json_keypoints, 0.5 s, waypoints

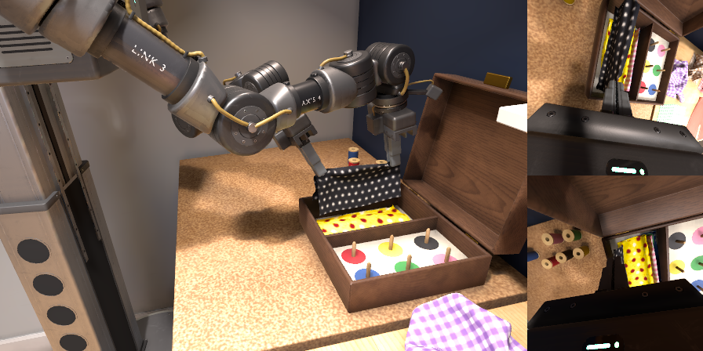R 644 -23 143, 18 6 -98, 14 -99 -4, 2. L 478 -42 141, 48 -25 -84, 13 -93 35, 2. Camera 346 -706 461, 2 90 -44, 100 -5 -6
{"right": {"points": [621.9, -30.0, 260.5, 642.3, -11.9, 143.2, 645.4, -33.4, 142.4]}, "left": {"points": [420.7, -11.7, 242.0, 479.6, -52.3, 145.1, 476.8, -32.1, 137.3]}}

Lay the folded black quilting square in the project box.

{"right": {"points": [626.9, -38.8, 223.5, 645.9, -19.7, 105.9, 649.2, -43.2, 105.0]}, "left": {"points": [424.5, -25.4, 206.3, 483.3, -62.6, 107.9, 480.1, -40.0, 100.4]}}
